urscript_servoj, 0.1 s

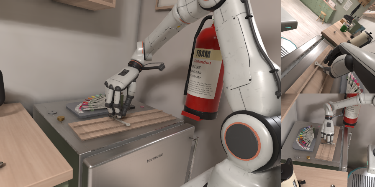R joints 11 22 98 7 94 -153, 547 21 55, -1 0 -100, -18 98 1, 12, tips 21 50 177, 34 83 178, 9 84 178, -14 57 94, -30 56 84. Torso joints 432. Base. Camera -49 430 321, 74 -63 -24, -62 -78 11
servoj([0.2003, 0.3804, 1.7115, 0.1198, 1.6384, -2.6641])
rq_move(232)
set_thumb([0.021, 0.050, 0.177])
set_index([0.034, 0.083, 0.178])
set_middle([0.009, 0.084, 0.178])
set_ring([-0.014, 0.057, 0.094])
set_little([-0.030, 0.056, 0.084])
set_torso([0.432])
set_base([0.000, 0.000, 0.0000])

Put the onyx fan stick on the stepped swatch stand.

servoj([0.2004, 0.3890, 1.7145, 0.1264, 1.6258, -2.6660])
rq_move(231)
set_base([0.000, 0.000, -0.0001])
